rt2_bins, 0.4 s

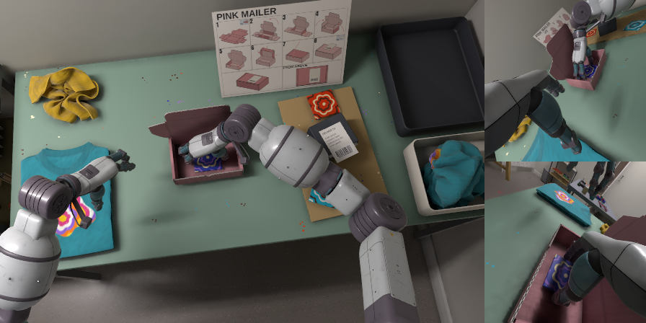R 727 100 803, 0 1 -100, 4 100 1, 87, tips 21 3 154, 29 108 155, 6 112 154. L 632 358 954, -1 0 -100, -77 63 0, 119, tips 22 14 152, 30 -130 153, 5 -130 155. Base. Camera 297 35 2106, 30 -4 -95, -12 -99 0

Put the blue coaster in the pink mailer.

0 128 128 128 128 128 128 62 127 120 127 128 136 128 128 130 128 128 128 128 128 128 128 0 128 128 128 128 128 128 128 128 128 128 128 128
